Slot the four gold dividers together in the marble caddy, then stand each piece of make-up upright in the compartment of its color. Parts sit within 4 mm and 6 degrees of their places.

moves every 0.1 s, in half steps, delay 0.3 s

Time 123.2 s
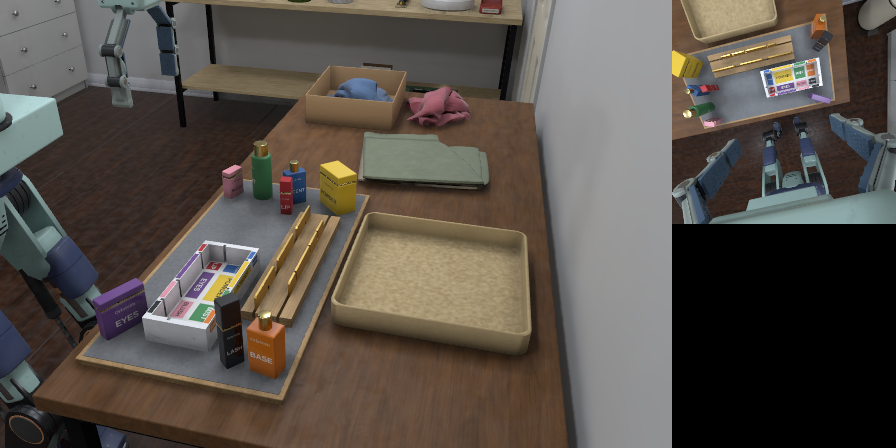C530 R434568468500600500479500402138e358472502

hold
R507500502500494500500
R518500502500486500500
R540516505500470500500
R563542510500452500460
R581570512500440500460
R589584513499432498460
R593592512499430498460
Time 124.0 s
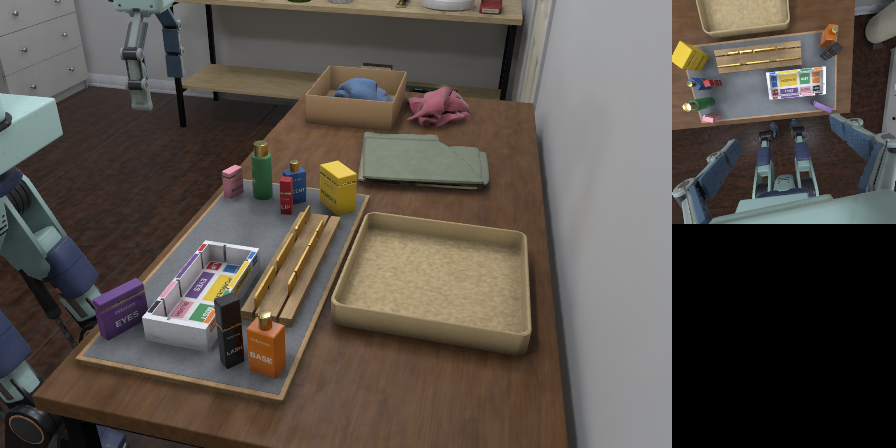C530 R440570468500600500496500400138e362473502

R596596513499428498460
R593598512501430497460
R589598513501432496460
R589600511499432496460
R587602512499434496464
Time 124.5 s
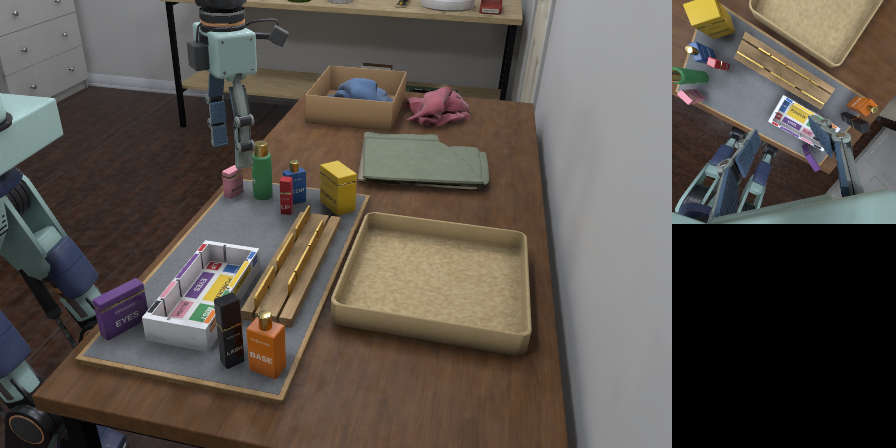C530 R465594472499600500557501418077e388484498

R575598509499442498500
R563594510501452497500
R544576506501468496500
R523552500499484496500
R509526501499492496500
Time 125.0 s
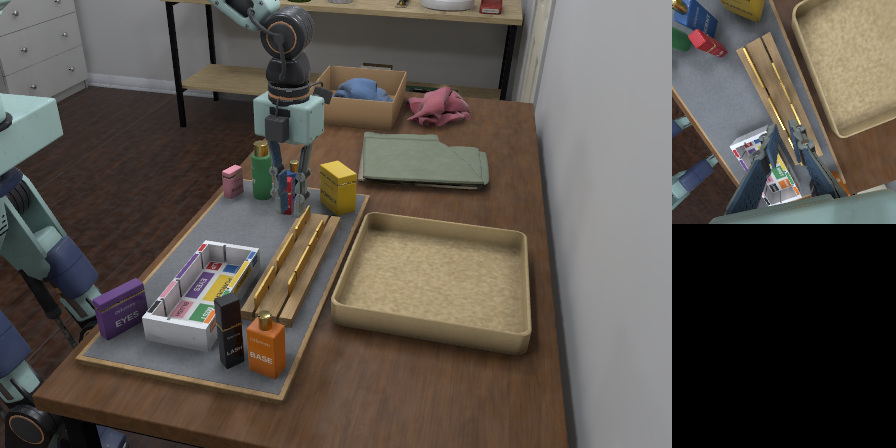C530 R487621475499600500593501463020e411506492

hold
hold
hold
hold
R501518497
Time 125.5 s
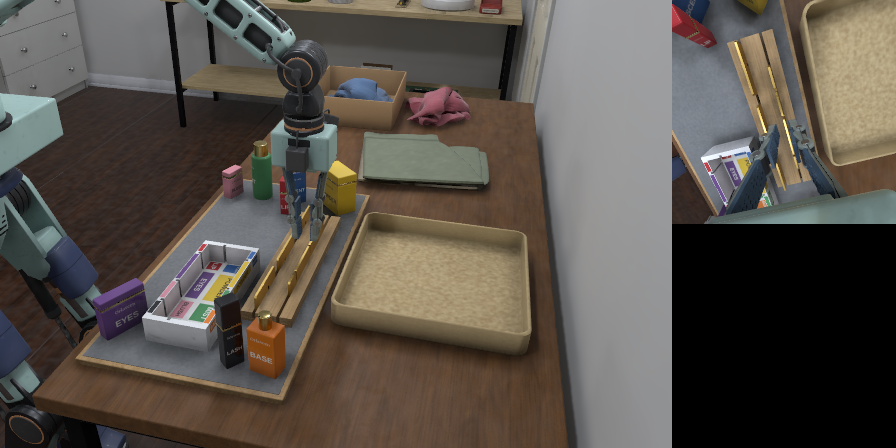C530 R491631476500600500597500475020e417515490

R503534497
R501542497
R500538500
R500530500
R502520499500500500480
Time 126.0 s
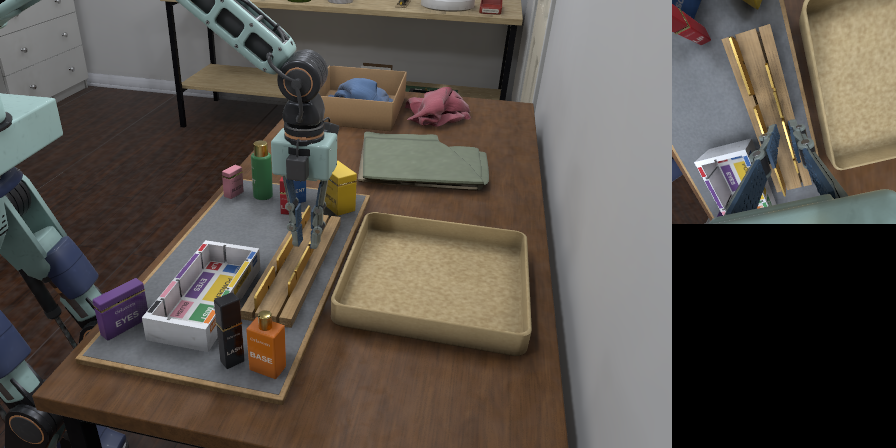C530 R491636475500600500597500475020e418517489

hold
hold
hold
R500500500
hold
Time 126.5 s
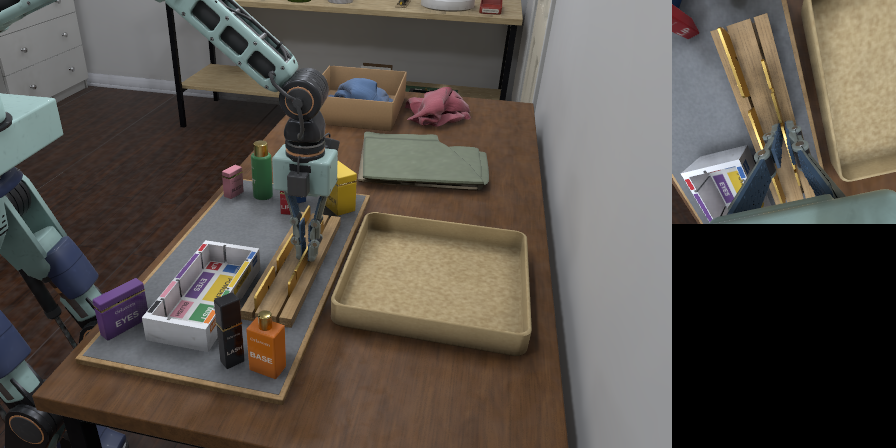C530 R492642475500600500597500475004e420522489

R500496500
R500478500
R497458499500504500500
R490446495500522500500
R479444488500544500500
